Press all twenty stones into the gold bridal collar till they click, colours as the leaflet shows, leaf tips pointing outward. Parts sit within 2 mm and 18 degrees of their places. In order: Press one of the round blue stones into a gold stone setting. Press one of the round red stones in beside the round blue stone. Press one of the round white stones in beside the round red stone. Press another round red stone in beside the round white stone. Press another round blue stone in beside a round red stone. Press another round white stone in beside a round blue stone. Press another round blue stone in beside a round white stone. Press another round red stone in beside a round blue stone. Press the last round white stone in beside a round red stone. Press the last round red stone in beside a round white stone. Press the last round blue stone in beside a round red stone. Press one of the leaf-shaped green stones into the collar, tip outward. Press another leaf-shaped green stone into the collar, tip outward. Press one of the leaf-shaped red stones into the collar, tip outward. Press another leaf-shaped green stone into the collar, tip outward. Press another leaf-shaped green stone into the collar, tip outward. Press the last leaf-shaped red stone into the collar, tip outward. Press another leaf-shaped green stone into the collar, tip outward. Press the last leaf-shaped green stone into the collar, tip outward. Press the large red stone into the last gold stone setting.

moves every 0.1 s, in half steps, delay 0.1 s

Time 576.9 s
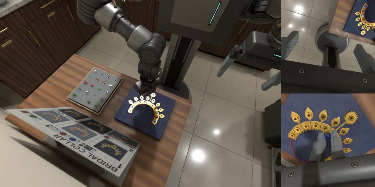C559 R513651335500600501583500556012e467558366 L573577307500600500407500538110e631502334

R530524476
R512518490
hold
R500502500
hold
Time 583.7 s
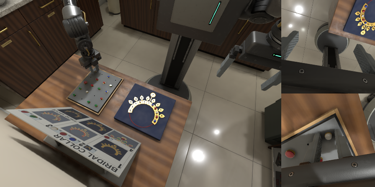C559 R435665387500600500566500575027e418566438 L573577307500600500407500538110e631502334

hold
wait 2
R501498502
R501488502
R502474499
R514454489500498500500
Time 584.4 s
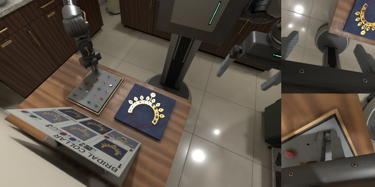C559 R435664388500600500566500575012e418566438 L573577307500600500407500538110e631502334

R531440478
R560442460500494500500
R582456446500492500500
R594474436500492500500
R597486432500492500500
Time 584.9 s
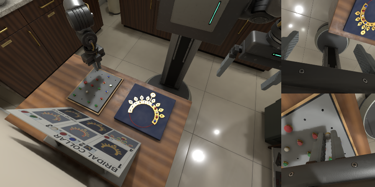C559 R446652381500600500563500577012e420560430 L573577307500600500407500538110e631502334

R599494433502490499500
R599496433502490499500e547486388
R601498432499490498500e555488392
R599498433497490499500e561492398
R599500433500490500500e568498398
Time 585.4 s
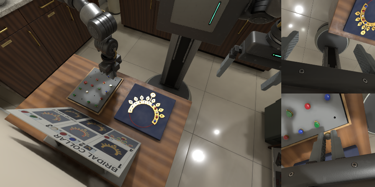C559 R470650364500600500557500582012e430557402 L573577307500600500407500538110e631502334

R599500433500490500500e575500401
R599502433500490500500e580498409
R599502433499490498500
R599504433500490500500
R598508434500490500500
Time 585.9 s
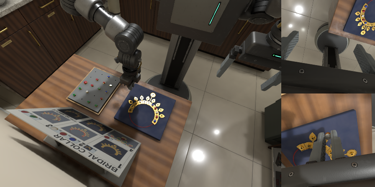C559 R495650347500600500550500587012e449557378 L573577307500600500407500538110e631502334

R588516440497492499500
R575522450497494499500
R548524467
R527524483
R508514495
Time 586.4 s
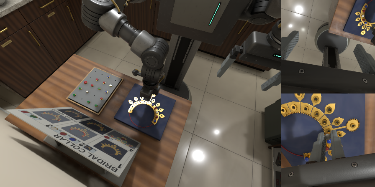C559 R515654334500600500544500590012e468561364 L574577306500600500407500538110e631502334

hold
R500500500
hold
hold
R500512500
R499524503
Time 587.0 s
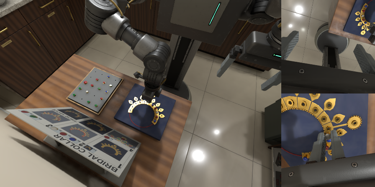C559 R516656333500600500544500590012e470563364 L573577307500600500407500538110e631502334

R499528503
R500524500e505508497
R500520500e505506497
R500518500e503512498
R500516500e497514499
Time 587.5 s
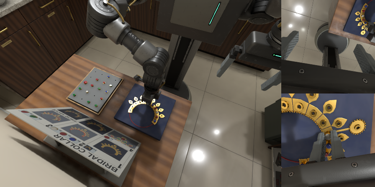C559 R516662333500600500544500590012e471566363 L573577307500600500407500538110e631502334

R500518500
hold
hold
R500506500
R500498500
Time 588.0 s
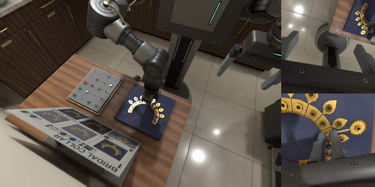C559 R516663333500600499544501590012e470567363 L574577307500600500407500538110e631502334

R500496500
hold
hold
hold
hold
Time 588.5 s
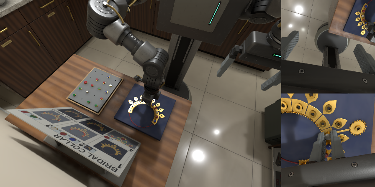C559 R516663333500600500544500590012e470567363 L573577307500600500407500538110e631502334

R500496500500500500510
R500496500500500500508
hold
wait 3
R500494500
R500484500
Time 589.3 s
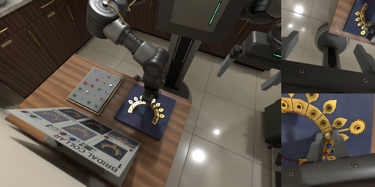C559 R516662333500600500544500590020e470566363 L573577307500600500407500538110e631502334

R491470508500498500503
R473458521500496500500
R449458539500494500504
R425468554500492500500
R409480566502490499500e414476563
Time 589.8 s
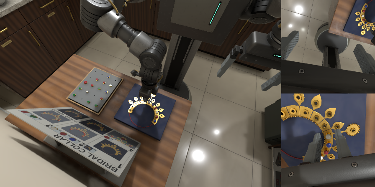C559 R511655336500600499542501591027e464561367 L574577306500600500407500538110e631502334

R404488570502488499500e411482572
R407494570502488499500e416488577
R405498571501486502500e419494582
R407500570501486502500e426496585
R405502571500486500500e428500595
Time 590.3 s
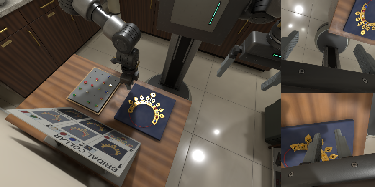C559 R488652353500600500533500594027e443557385 L573577307500600500407500538110e631502334

R406504568500488500500
R405508571502488499500
R413512564501490502500
R423518558501492502500
R444522542500494500500
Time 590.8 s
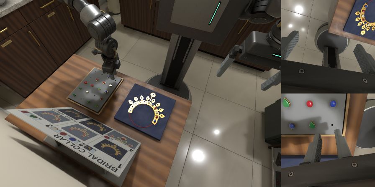C559 R465653371500600500523500597027e426559410 L573577307500600500407500538110e631502334

R467524526
R486518511
R495510503501500502500
hold
hold
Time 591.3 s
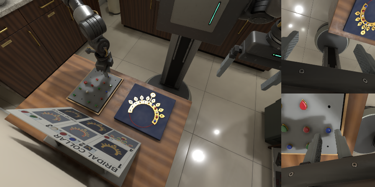C559 R457658377500600500520500598027e422563419 L573577307500600500407500538110e631502334

hold
R501512502
R501526502
R501532502e502516492
R502526499e502510492
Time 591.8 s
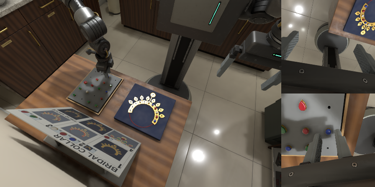C559 R457660377500600500520500598027e422564418 L573577307500600500407500538110e631502334

R502518499e501508494
R500510500e501506497
Re500504500
hold
hold
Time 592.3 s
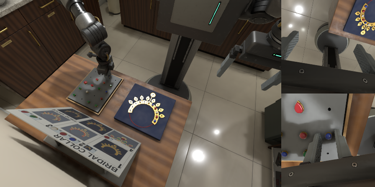C559 R457664377500600500520500598027e423566417 L573577307500600500407500538110e631502334

R501500502500500500473
hold
hold
hold
R500498500
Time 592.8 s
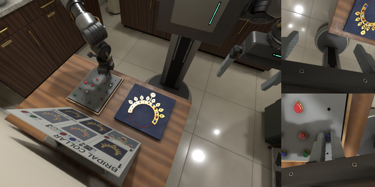C559 R457665377500600500520500598012e423566417 L573577307500600500407500538110e631502334

R500490500
R502476499
R511456491500498500500
R523444481
R548446460500498500500e523458450
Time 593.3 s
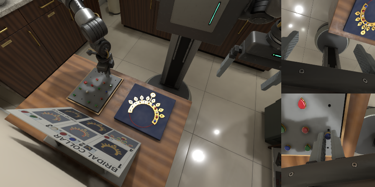C559 R458659376500600500519500598012e423564418 L573577307500600500407500538110e631502334

R569454445500496500500e538462422
R583470433e551474402
R588482430502496499500e558482400
R589492428500496500500
R588496430500494500500
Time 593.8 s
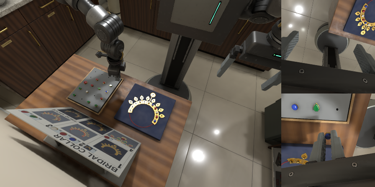C559 R476650361500600501516499599012e433556399 L573577306500600500407500538110e631502334

R590500429
R590502429499496498500
R587506429499496498500e578504425
R584510431497496499500e584504431
R578516439498496501500
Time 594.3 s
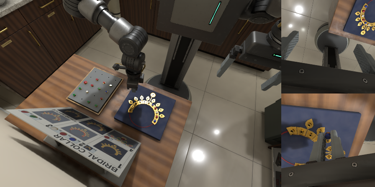C559 R498651343500600501513499599012e451556377 L573577307500600500407500538110e631502334

R563520451
R541522467
R520522483499498498500
R507514496
hold
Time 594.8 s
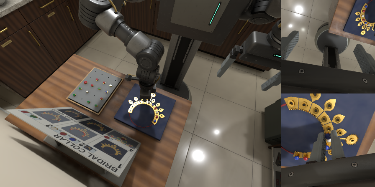C559 R510656334500600500511500599012e465560366 L574577306500600500407500538110e631502334

R500500500
hold
hold
R501512502
R499524503
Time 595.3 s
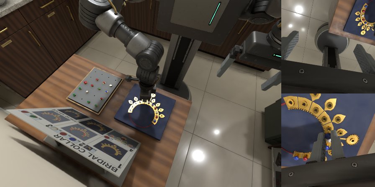C559 R510656334500600500510500599012e465561366 L573577307500600500407500538110e631502334

R501528502
R500522500
R500520500
R500518500
R500518500
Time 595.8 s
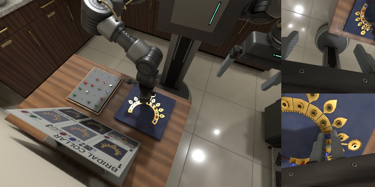C559 R510662335500600500510500599012e466565365 L573577307500600500407500538110e631502334

R500518500
R500520500
hold
R500508500
R500500500
R500498500
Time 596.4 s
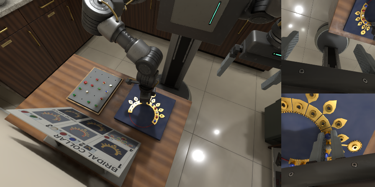C559 R510662335500600500510500599012e466566365 L574577307500600500407500538110e631502334

hold
hold
hold
hold
R502498499500500500510
R502498499500500500508
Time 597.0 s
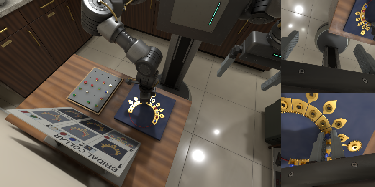C559 R510662335500600500510500599012e465566365 L573577307500600500407500538110e631502334

hold
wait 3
R500498500
hold
R498494501
R500486500
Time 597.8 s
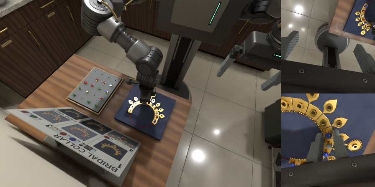C559 R510662334500600500510500599020e466565365 L573577307500600500407500538110e631502334

R492472505
R477460512500498500503
R454456524500496500506
R430466539500496500500e442466546
R412478548500494500500e428472559
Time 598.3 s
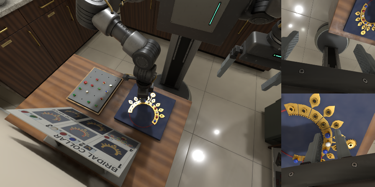C559 R506655337500600500509500600026e461560369 L574577306500600500407500538110e631502334

R404488551500492500500
R404494551500492500500
R403498552502492499500
R405500552502490499500
R405502552501490502500e440496578
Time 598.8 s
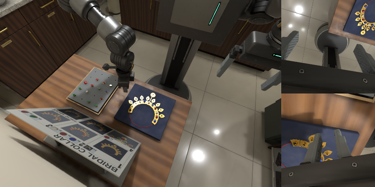C559 R483652349500600500503500600026e442556386 L573577307500600500407500538110e631502334

R405504552501492502500e446496579
R404508551500492500500e447502585
R411514546500494500500e456510577
R424520541501496502500
R445522530501496502500
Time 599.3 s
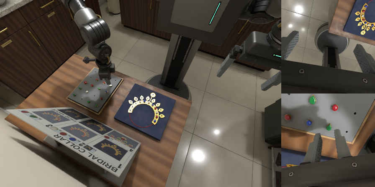C559 R459653362500600500495500600026e428557406 L573577307500600500407500538110e631502334

R468524517
R487516506
R497508502
hold
hold
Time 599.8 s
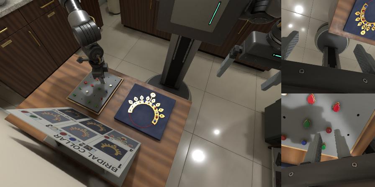C559 R451658366500600500494500600026e425560412 L573577307500600500407500538110e631502334

hold
R500514500
R500526500
R501532502
R500526500
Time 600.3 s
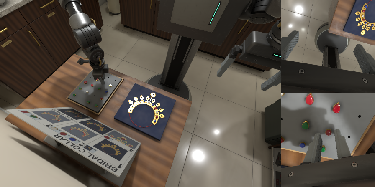C559 R451661366500600500494500600026e425562412 L573577307500600500407500538110e631502334

R500520500
R500510500
hold
hold
R500500500500500500474
hold
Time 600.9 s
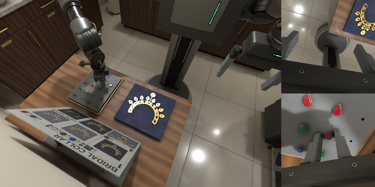C559 R451665366500600500494500600026e425564411 L573577307500600500407500538110e631502334

hold
hold
R501494502
R501482502
R508464495
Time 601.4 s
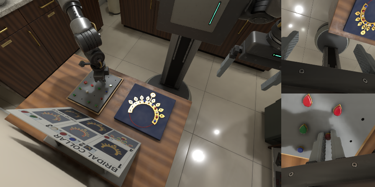C559 R451664366500600500494500600012e425564411 L573577307500600500407500538110e631502334

R522444486
R544438472e519458469
R573446454e534458441
R593464444e548470418
R601480439e555482411
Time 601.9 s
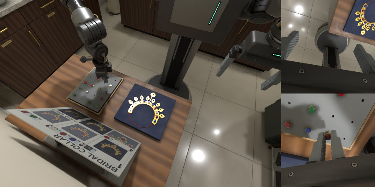C559 R459652361500600500494500600012e429556406 L573577307500600500407500538110e631502334

R602490436e563492408
R603498438e570502409
R603502438e575506413
R604506437e579504419
R598512441
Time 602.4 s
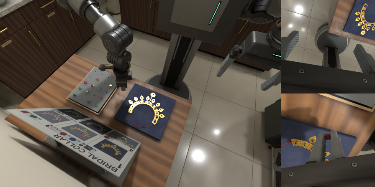C559 R485650346500600501494499600012e445555383 L573577307500600500407500538110e631502334

R586520448
R562524463
R536524478
R515520490497498499500
hold
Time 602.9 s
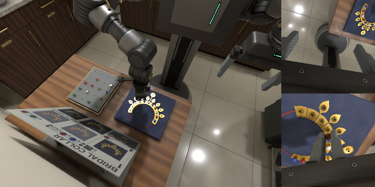C559 R503655334500600501494499600012e461559369 L574577306500600500407500538110e631502334

hold
hold
hold
R501512502
R499524503
R499528503
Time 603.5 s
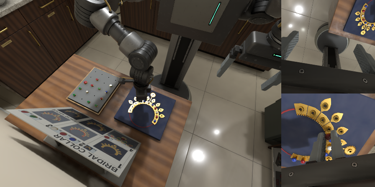C559 R504656334500600500493500600012e461560368 L573577307500600500407500538110e631502334

R500522500
R500518500
R500518500
R500516500
R501516502
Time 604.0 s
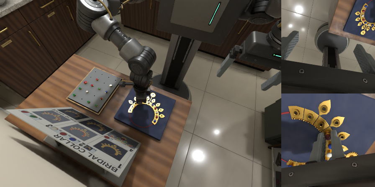C559 R504662334500600500493500600012e462565368 L573577307500600500407500538110e631502334

R501516502
R501514502
R501506502
R501496502
R501494502
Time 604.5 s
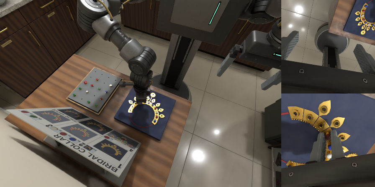C559 R504663334499600499493501600012e462565368 L574577307500600500407500538110e631502334

hold
hold
hold
hold
R503494501502500499510
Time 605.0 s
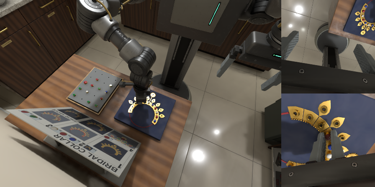C559 R504663334500600499493501600012e461565368 L573577306500600500407500538110e631502334

R503494501502500499508
hold
R498500501
R497496499
R498484501
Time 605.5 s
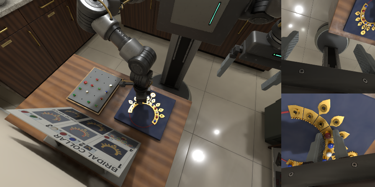C559 R504662334500600500493500600020e462565368 L573577307500600500407500538110e631502334

R488468503500500500503
R465458508500498500500e473464521
R433458514500494500507e455460538
R406468519500492500500e439468553
R392484523500490500500e431480562
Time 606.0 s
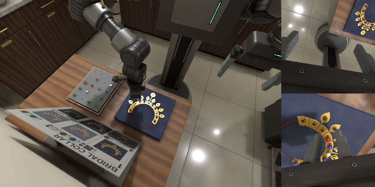C559 R495653336500600500490500600027e456558372 L574577307500600500407500538110e631502334

R384490526500488500500
R384494526500488500500
R386498525501488502500
R385500523501488502500
R385502523500486500500
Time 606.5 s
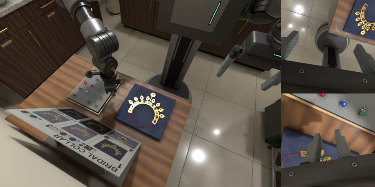C559 R466652342500600500480500598027e440555388 L573577307500600500407500538110e631502334

R381504525500488500500e461496558
R384508526500488500500
R392512523498490501500
R406518519498492501500e476522534
R429522514501494502500e484528520
